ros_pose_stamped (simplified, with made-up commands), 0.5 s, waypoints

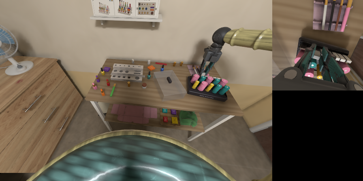R 777 -377 120, -10 -7 -99, -11 -99 8, 21. Camera 125 12 582, 63 11 -77, 18 -98 0
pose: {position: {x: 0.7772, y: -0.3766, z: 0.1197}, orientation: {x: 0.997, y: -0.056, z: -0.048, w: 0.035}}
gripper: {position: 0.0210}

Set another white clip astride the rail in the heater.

pose: {position: {x: 0.7725, y: -0.3789, z: 0.1070}, orientation: {x: 0.998, y: -0.056, z: 0.000, w: -0.003}}
gripper: {position: 0.0122}
